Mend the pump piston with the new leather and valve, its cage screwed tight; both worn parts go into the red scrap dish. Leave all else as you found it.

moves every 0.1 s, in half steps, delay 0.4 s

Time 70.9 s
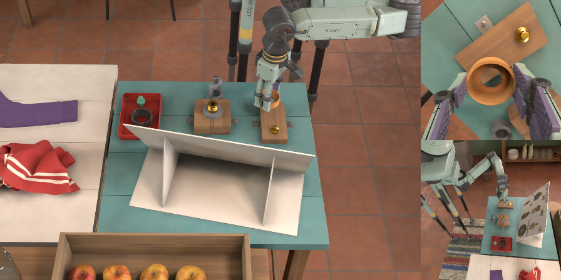C550 R540782526500600500442500419056e626735551

R406504487e415498463
R413512490e421502469
R434518491
R458522494
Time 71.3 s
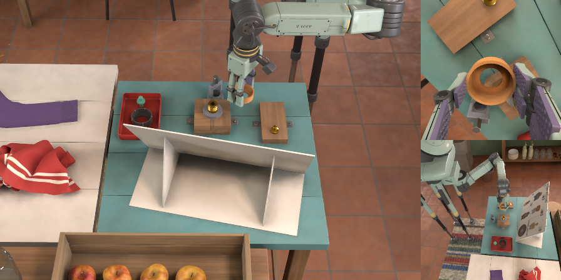C550 R520778523501600501442501419056e607730542

R482516497
hold
hold
hold
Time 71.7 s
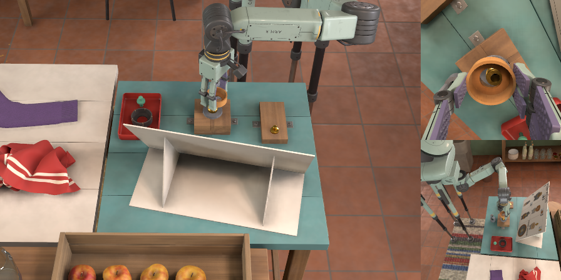C550 R505782521500600500442500419056e594731537

R502502501
R500504500
R500508500
R500510500
R500512500
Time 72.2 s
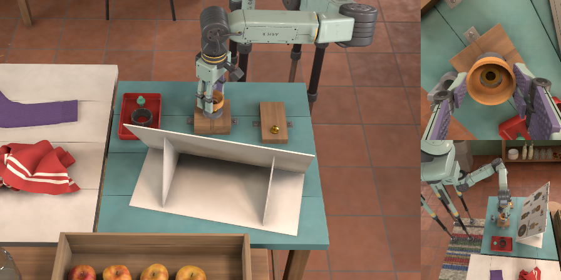C550 R505782521500600500442500419056e594731537

R500512500
R499512502
R500512500
R500512500
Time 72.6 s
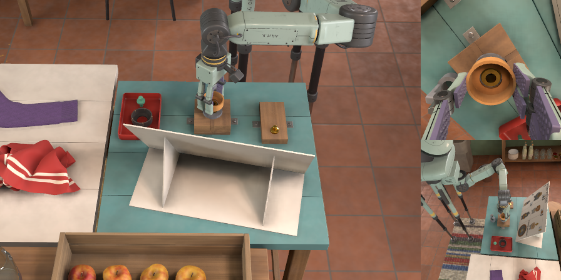C550 R505785521500600500442500419056e594732536

R500512500
R500512500
R500512500
R500510500
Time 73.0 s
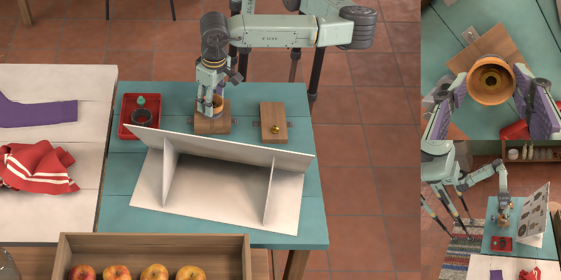C550 R505787521500600500442500419056e594733536

R500508500
hold
hold
R500502500500500500512
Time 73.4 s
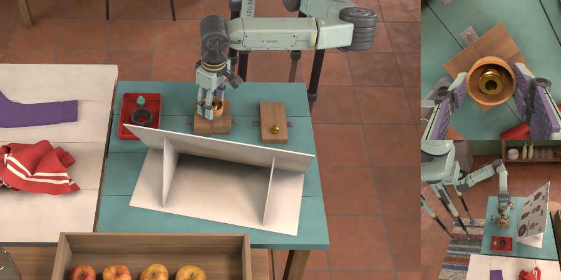C550 R505789521500600500442500419056e594734536

hold
hold
hold
hold
hold
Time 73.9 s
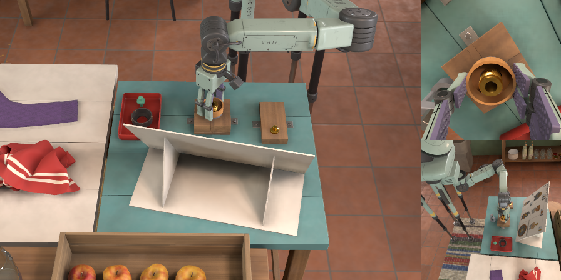C550 R505790521500600500442500418060e594734536

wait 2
R500492500
R500472500
R504456499
R511454497
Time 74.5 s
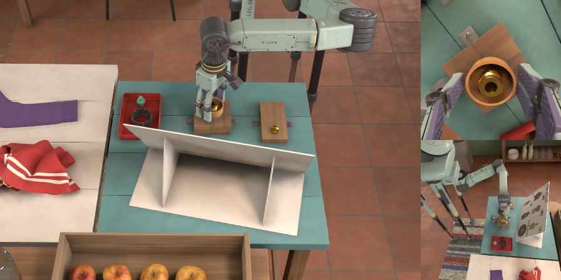C550 R505790521500600500442500419068e594735536

R527460491
R553474484
R578486477e563508518
R593496473
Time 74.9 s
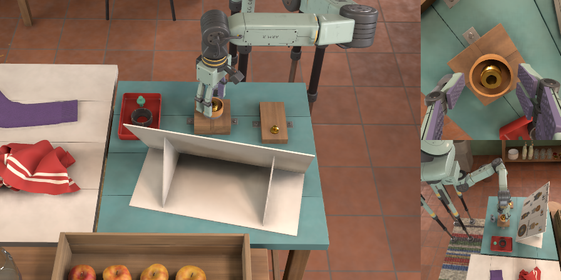C550 R506783521500600500442500419068e595731537

R596500471
R598504470
R596510471
R591520472
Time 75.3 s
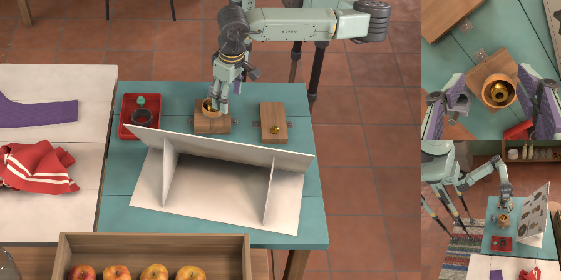C550 R523779516499600500442500418068e607732541

R575528478
R553534484e537530515
R527532491e519524506
R509520498
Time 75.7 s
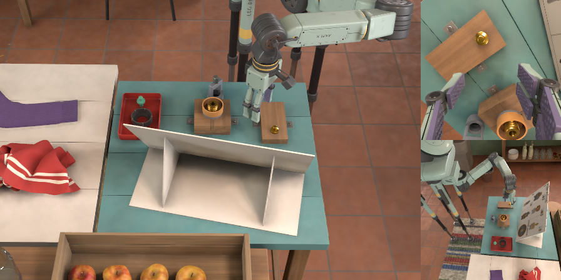C550 R540781511499600500442500419068e622735548

R502506501
hold
hold
R498520501500500500460
